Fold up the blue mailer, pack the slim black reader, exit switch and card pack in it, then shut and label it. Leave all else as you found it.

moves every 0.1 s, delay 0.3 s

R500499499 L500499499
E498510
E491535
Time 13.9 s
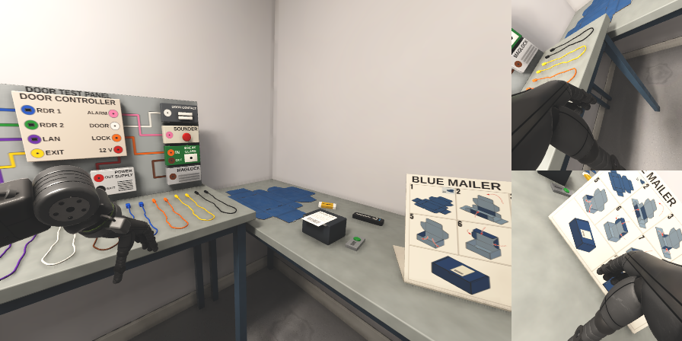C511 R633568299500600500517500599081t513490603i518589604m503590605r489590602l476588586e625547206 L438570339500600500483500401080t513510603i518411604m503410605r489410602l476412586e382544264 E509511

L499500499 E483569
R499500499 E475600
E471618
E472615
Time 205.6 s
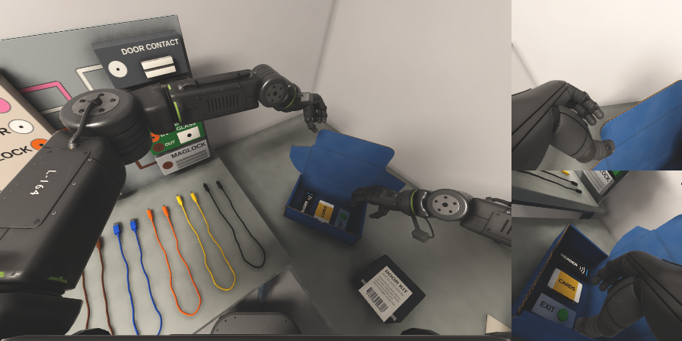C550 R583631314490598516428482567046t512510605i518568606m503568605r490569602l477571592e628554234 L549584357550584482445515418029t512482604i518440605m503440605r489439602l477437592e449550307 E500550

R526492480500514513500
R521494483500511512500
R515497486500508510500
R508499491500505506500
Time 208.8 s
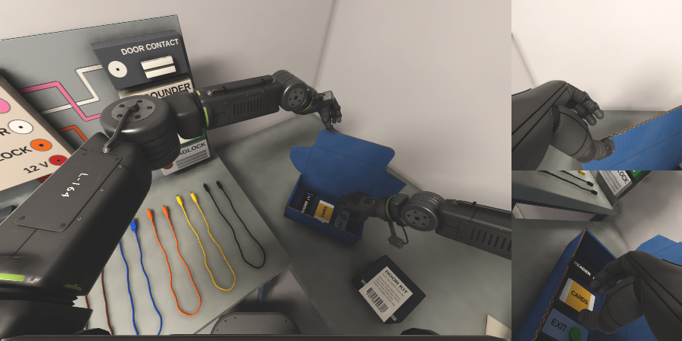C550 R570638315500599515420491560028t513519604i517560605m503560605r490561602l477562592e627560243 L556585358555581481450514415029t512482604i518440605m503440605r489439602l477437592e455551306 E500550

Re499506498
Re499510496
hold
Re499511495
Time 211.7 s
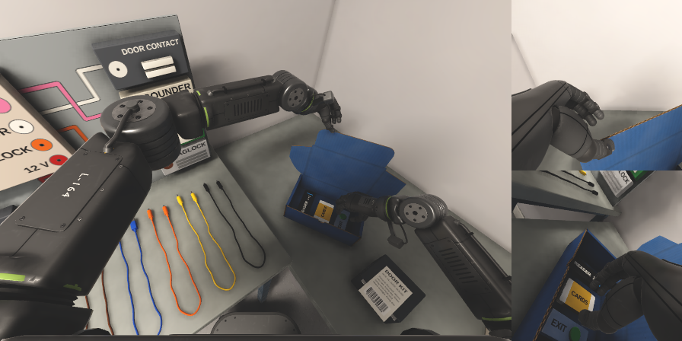C550 R570638315500599515420491559029t513519604i517560605m503560605r490561602l477562592e608604225 L556586358555581481450514415022t513478604i518443605m503443605r489443603l477441592e456552306 E500550

L511518494i500505500m500505500r500506500l500506500e512517497
L508515494500500500500t500496500i500505500m500505500r500506500l500506500
L505509495t500496500i500505500m500505500r500506500l501506500
Lt500496500i500506500m500505500r500506500l501506500
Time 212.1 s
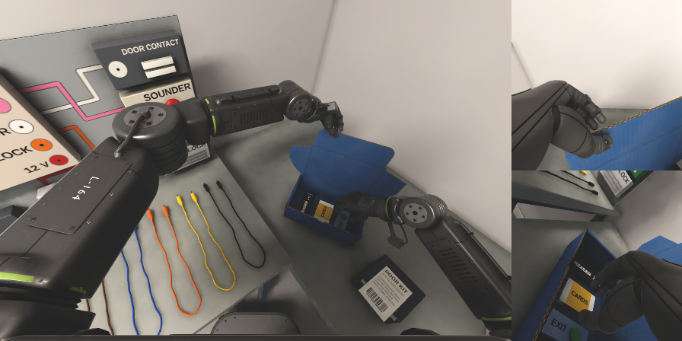C550 R570638315500599515420491559029t513519604i517560605m503560605r490561602l477562592e608604225 L560592356555582481450514415012t513474604i518449605m503449605r489450603l476447592e459555306 E500550

Lt500496500i500506500m500505500l500505500
Lt500495500i500505500m500505500
Lt500495500
Lt500496498i499504498m500501499r500505499l500505500
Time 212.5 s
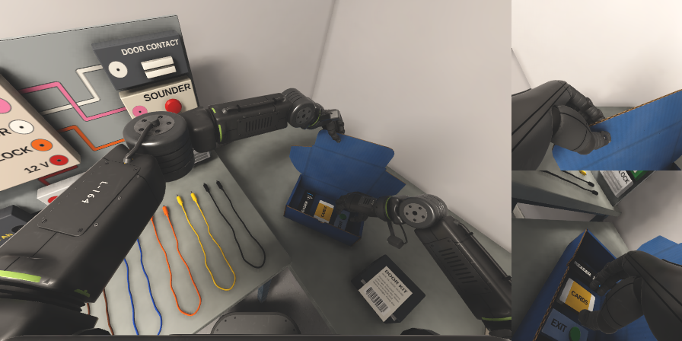C550 R570638315500599515420491559029t513519604i517560605m503560605r490561602l477562592e608604225 L561595355555582481450514415002t513470604i518455606m503455606r489457603l477454592e460558305 E500550

Lt501490496i499507497m500502498
Lt502484493i499510496m501503497
Lt502482493i500507497r501502499
L498500498501500499500
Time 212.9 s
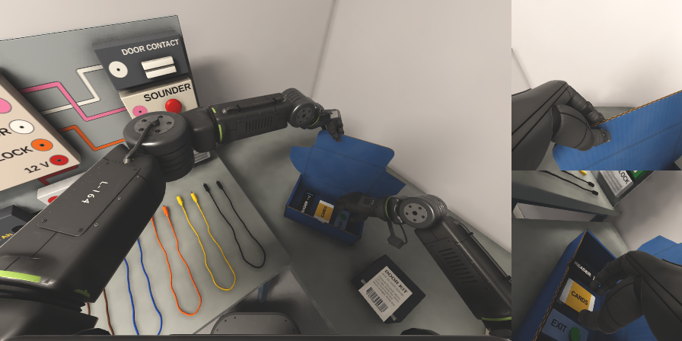C550 R570638315500599515420491559029t513519604i517560605m503560605r490561602l477562592e608604225 L561595355555582481450514415000t513470605i517458605m503458605r489460602l476459592e460558305 E500550

L497501497507500497500t501483493e493508501
L496502494513500493500
L495503492518500491500e478519501
L495504490521501489500
L495506489522501488500
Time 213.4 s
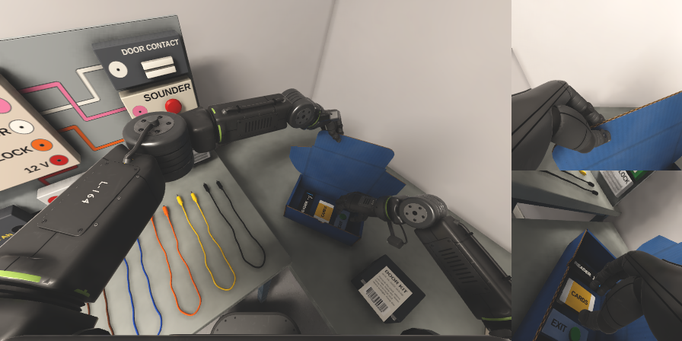C550 R570638315500599515420491559029t513519604i517560605m503560605r490561602l477562592e608604225 L561595355556581484450517415000t513469604i518458605m504459604r490461602l476460592e458559306 E500550

L496508489522501488500
L496510490522500488500
L496512491522500488500t499484494i498509496m500501500
L496514491523500488500
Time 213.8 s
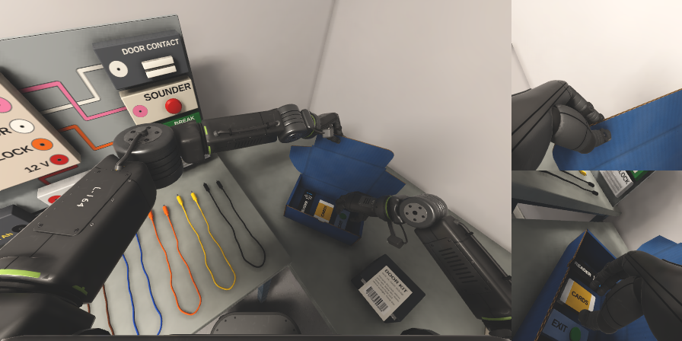C550 R570638315500599515420491559029t513519604i517560605m503560605r490561602l477562592e609604226 L560595354565576501453541422000t514469604i519457606m504459604r490461602l476460592e451570305 E500550

L496516491523500488500
L496518492523499488500
L496519492522499488500
L496520492522499488500
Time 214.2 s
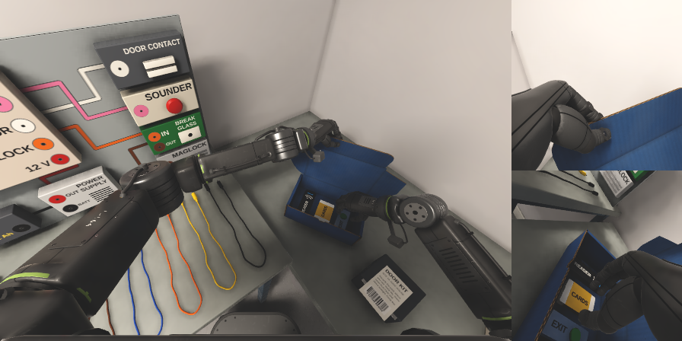C550 R570638315500599515420491559029t513519604i517560605m503560605r490561602l477562592e609604226 L559596351574565517459564435000t515468604i517456606m504458604r490461602l476460592e449589298 E500550

L496522491522499489500t500486494m500503498r501503498l501501499
L496525491522499489500
L496526492521499489500
L497522494515499492500e520516474
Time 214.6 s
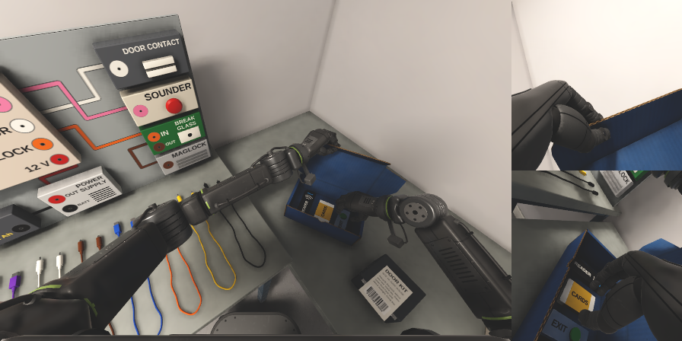C550 R570638315500599515420491559029t513519604i517560605m503560605r490561602l477562592e609604226 L558600349582549531469582453000t514467604i517457606m504457605r489459603l476460592e453606284 E500550

Lt501485494i500506497m500503499e512507487
hold
L499504499
hold
